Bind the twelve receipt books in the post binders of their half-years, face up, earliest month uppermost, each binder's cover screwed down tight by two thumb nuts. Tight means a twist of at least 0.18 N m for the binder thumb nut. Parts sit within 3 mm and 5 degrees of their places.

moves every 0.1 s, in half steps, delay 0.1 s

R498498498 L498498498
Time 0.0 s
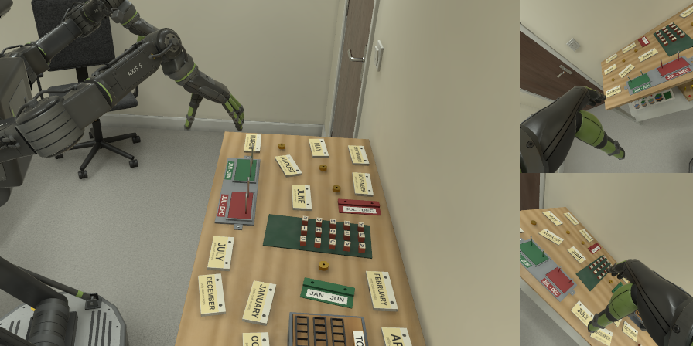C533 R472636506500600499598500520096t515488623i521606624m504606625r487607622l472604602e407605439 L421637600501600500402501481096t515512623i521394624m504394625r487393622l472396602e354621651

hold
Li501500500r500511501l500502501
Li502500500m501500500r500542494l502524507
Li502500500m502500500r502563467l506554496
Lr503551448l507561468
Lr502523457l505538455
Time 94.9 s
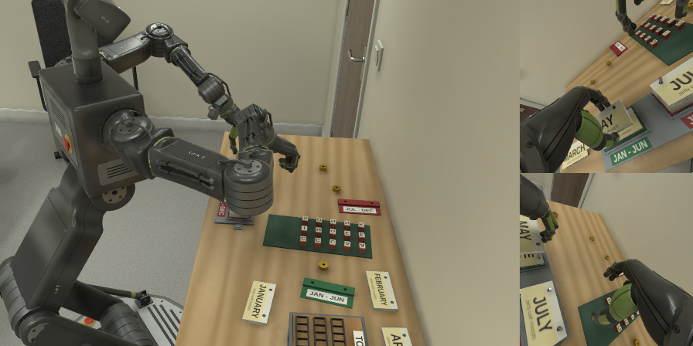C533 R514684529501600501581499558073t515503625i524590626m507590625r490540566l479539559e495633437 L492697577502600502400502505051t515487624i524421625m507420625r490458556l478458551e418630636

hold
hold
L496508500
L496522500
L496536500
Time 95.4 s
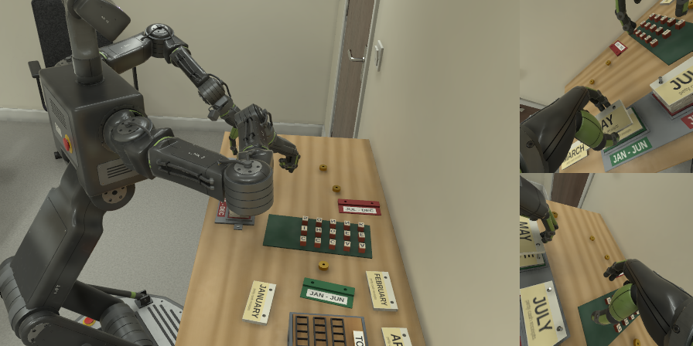C533 R514684529501600501581499558073t515503625i524590626m507590625r490540566l479539559e495633437 L492698577502600502400502505051t515487624i524421625m507420625r490458556l478458551e418631635

L498544500
L498546500e508528496
L498540500e506526496
L496530500e506518496
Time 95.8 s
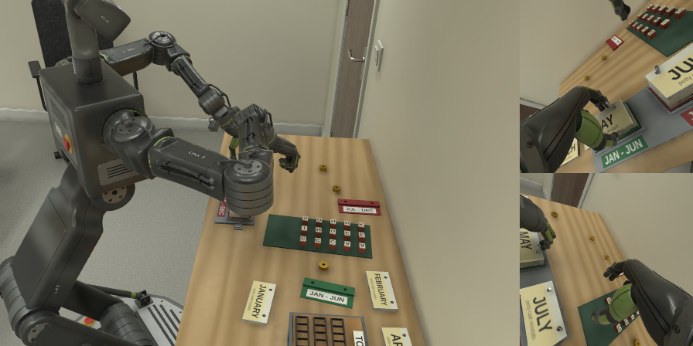C533 R514684529500600501581499558073t515503625i524590626m507590625r490540566l479539559e495633437 L492707577502600502400502506051t515487624i524421625m507420625r490458556l478458551e419637635

L494520498
L498504500
hold
Lt503484498m499506499r500499500
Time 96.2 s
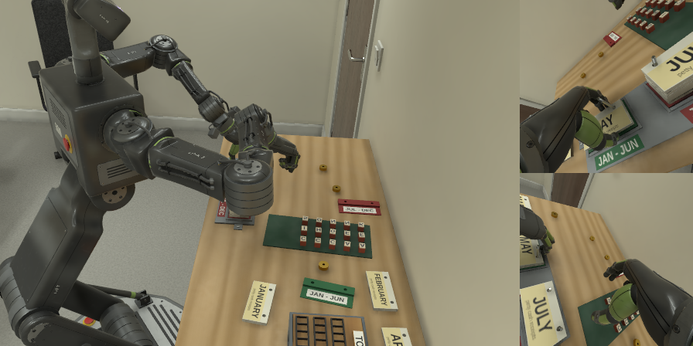C533 R514684529501600501581499558073t515503625i524590626m507590625r490540566l479539559e495633437 L492712577502600502400502505051t515487624i524421625m507421625r490458556l478458551e420640635

hold
R500498498t500498500i500502500m500502500 Lt502488499i500506500m499504500
R505498486500502500500 Lt500496500i500502500m500501500
R514498467500506500500i500502500 L498498500t500501500i500499500m501499500r500501500
R533500436500510500500 Lt500503500i500497500m501497500
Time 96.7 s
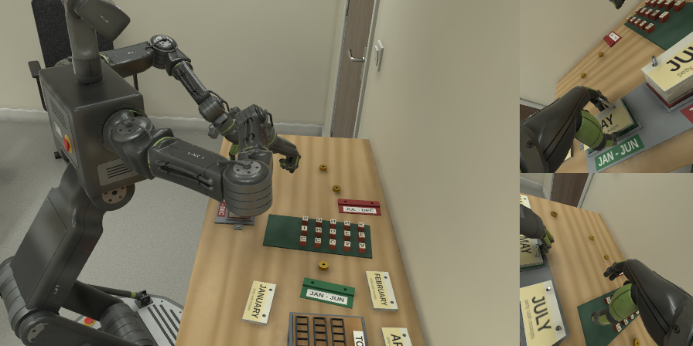C533 R515684527501600500582499558075t515501625i524592626m507592625r490540566l479539559e494634436 L492712577502600502400502506052t515487624i524420625m506420625r490457556l478458551e420640635

R548500410500514500500 L498496500t500505500i500495500m500495500
R555500393500516498500 L496484500t500510500i500490500m500490500r500501502l501502502
R557500387500518498500 L496466502t500507500m500492500r500502506l500502505
R559500387500518500500 L492440510500498500500i500495500r500500505
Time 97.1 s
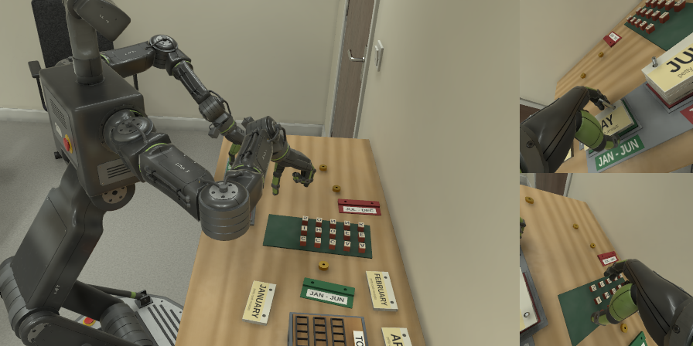C533 R525685510501600501587499550076t515501625i524593626m507592625r490540566l479539559e482639424 L492711577502600502400502505064t515493624i524414625m506414625r490458556l478459551e420639635

R561502387498518500500e442524465 L485418521500494500500r500501503
R561502387498518498500e451522472 L470414540500486500500r500500502l500499503
R559500387500518498500e459518480 L457424558498478500500r500500502
R558500385500518500500e471512487 L444446577498470502500r500500502l501500502
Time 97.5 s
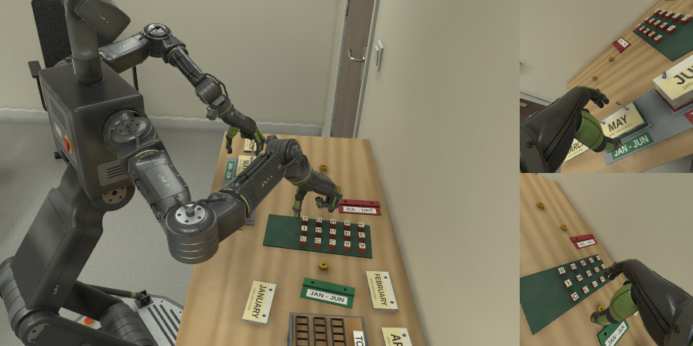C533 R538686485500600501593500538076t515501625i524593626m507592625r490540566l479539559e469644415 L489696581502600502400502500073t515497624i524409625m507409625r490460562l478460556e414630638

R559500387498518500500e480508491 L434466589498468502500r500500502e420478540
R561502387498518498500e490506496 L429480598500466502500r500500502l500500501e412486538
R561502387498518498500e496502498 L429486600500464502500r500500502l500500501e408492535
R558502385498520498500e506500502 L429488598498464502500e405496529
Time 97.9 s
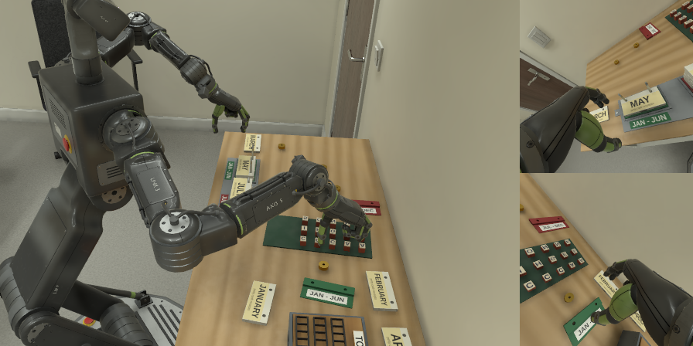C533 R551686461500600501597500526076t515501625i524593626m507592625r490540566l479539559e464646413 L476687600502600501403502477073t515497624i524409625m507409625r490459564l479460558e397625647

R559500387500520498500e512496505 L429488598498464502500
R558500385498518498500e527490511 L430488593500466502500l501501501
R561502387498518498500e535490516 L438490583500468502500
R559508391498518498500 L453492562500476500500
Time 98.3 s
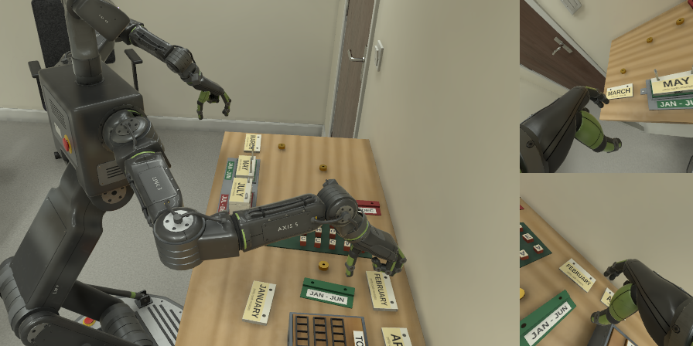C533 R564688436500600501599500512076t515501625i524593626m507592625r490540566l479539559e467645414 L461685620501600500412501453073t515497624i524409625m507409625r490460566l479460559e376625652

R553520401498516498500 L470494540500486500500
R537544430498512500500 L487496519500494502500
R522562461 L496498506
R509570484498502498500
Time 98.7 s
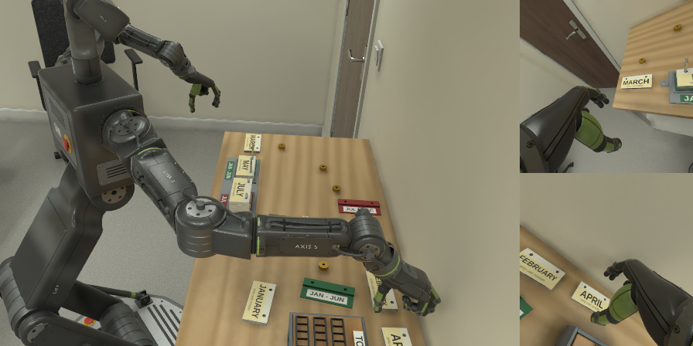C533 R574693416500600501600500501077t515501625i524593626m507592625r490540566l479539559e476642419 L454684630500600500419500442073t515497624i524409625m507409625r490460566l479461560e366626653

R500566496
R496554500
R496538500
R496520500
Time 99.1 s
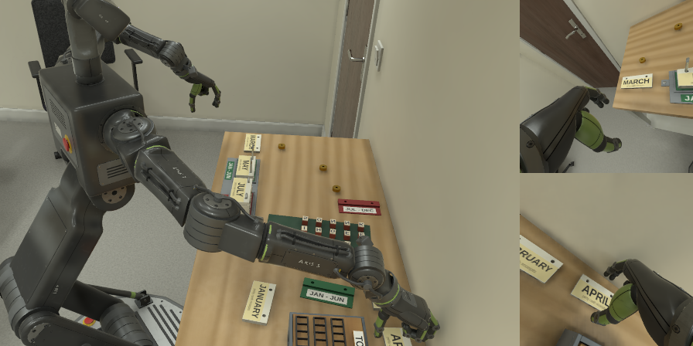C533 R576708414500600500600500500077t515501625i524593626m507592625r490540566l479539559e479642421 L455684630500600500419500442073t515497624i524409625m507409625r490460566l479461560e367626653

hold
hold
hold
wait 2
R498496504
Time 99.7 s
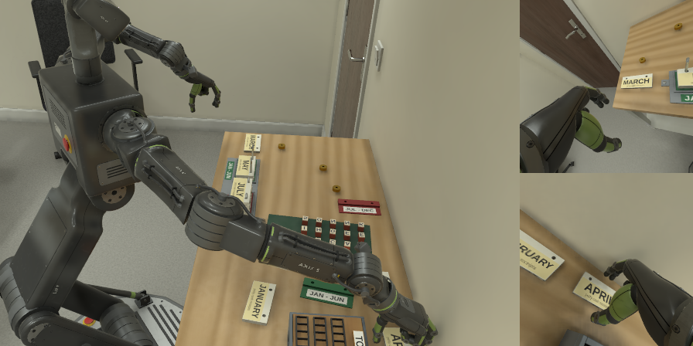C533 R576711414500600500600500500077t515501625i524593626m507592625r490540566l479539559e480642422 L455684630500600500419500442073t515497624i524409625m507409625r490460566l479461560e367626653

hold
hold
hold
R496504506
R495514512
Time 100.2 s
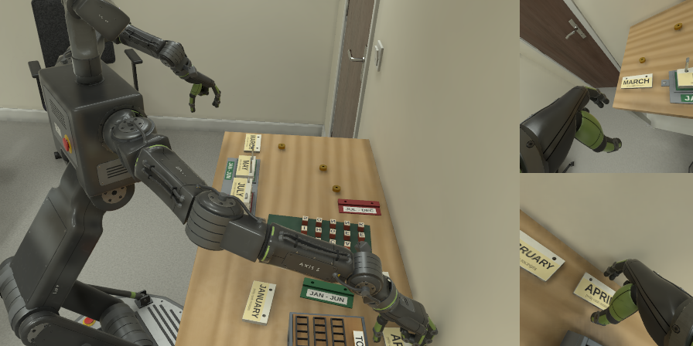C533 R576710414500600500600500500077t515501625i524593626m507592625r490540566l479539559e480642422 L455684630500600500419500442073t515497624i524409625m507409625r490460566l479461560e367626653

R495522512
R496526508
R498524504
R498518502
